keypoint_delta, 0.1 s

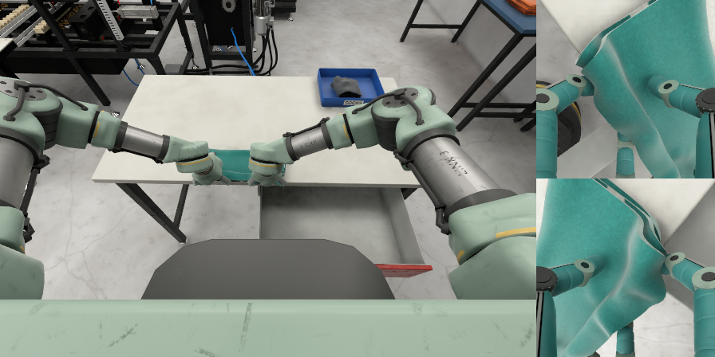R -3 643 417, 0 92 38, 0 38 -92, 50, tips 0 -31 146, 29 17 147, -30 17 147. L -177 643 420, 0 93 38, 0 -38 93, 51, tips 0 33 146, 29 -17 147, -29 -17 147. Base. Head 0 57. Camera 1506, 0 84 54, 100 0 0

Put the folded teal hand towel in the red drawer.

R499500502500505490500497506t500505500i495497500m504498500 L501500502500504490500497505t500496501i496503500m504503500
